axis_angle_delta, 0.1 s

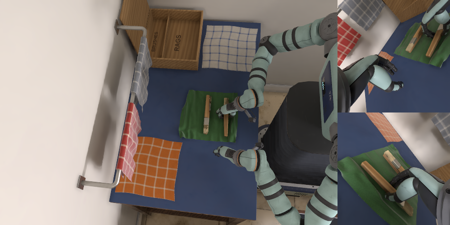R 431 -5 14, 0 0 -100, 100 7 0, 23, tips 12 22 105, 18 58 105, 3 58 106. L 432 197 82, 8 -4 -100, -94 34 -9, 30, tips 13 -18 104, 18 -61 105, 3 -61 105. Base. Camera 506 538 1364, 13 -37 -92, -99 -12 -9

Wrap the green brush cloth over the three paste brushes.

right position: 0.0 0.0 0.0; gripper: 1.4; thumb: 0.0 0.5 0.0; index: 0.0 -0.5 0.0; middle: 0.0 -0.6 0.0
left position: 0.0 0.0 0.0; gripper: 3.0; thumb: 0.0 0.0 0.0; index: 0.0 0.0 0.0; middle: 0.0 0.0 0.0
base: 0.0 0.0 0.0
